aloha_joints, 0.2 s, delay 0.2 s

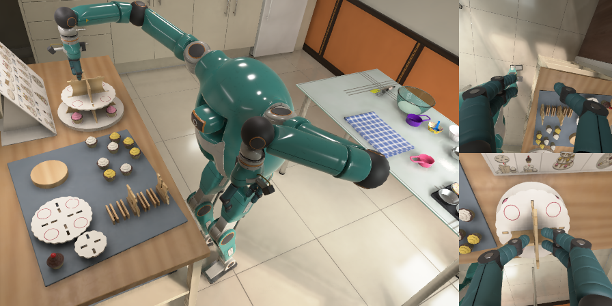R joints 76 96 -54 90 -83 100 -66, 429 -503 202, -4 -8 -100, -14 -99 9, 18, tips 0 -18 146, 12 17 147, -12 17 147. L joints 106 112 -66 123 -60 103 40, 298 380 288, 1 1 -100, 100 1 1, 60, tips 0 39 145, 12 -38 146, -12 -37 146. Torso joints 469. Base. Camera 721 754 981, -50 -53 -69, -80 58 13
[1.844, 1.958, -1.155, 2.153, -1.055, 1.801, 0.694, 0.47, 0.000, 0.039, 0.145, 0.012, -0.038, 0.146, -0.012, -0.037, 0.146, 1.324, 1.668, -0.935, 1.576, -1.441, 1.753, -1.160, 0.14, 0.000, -0.018, 0.146, 0.012, 0.017, 0.147, -0.012, 0.017, 0.147, 0.469, 0.000, 0.000, 0.000]

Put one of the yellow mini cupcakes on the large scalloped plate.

[1.843, 1.958, -1.155, 2.152, -1.055, 1.800, 0.694, 0.48, 0.000, 0.039, 0.146, 0.012, -0.038, 0.147, -0.012, -0.038, 0.146, 1.355, 1.694, -0.892, 1.770, -1.358, 1.789, -0.746, 0.44, 0.000, -0.037, 0.146, 0.012, 0.035, 0.146, -0.012, 0.036, 0.147, 0.469, 0.000, 0.000, 0.000]
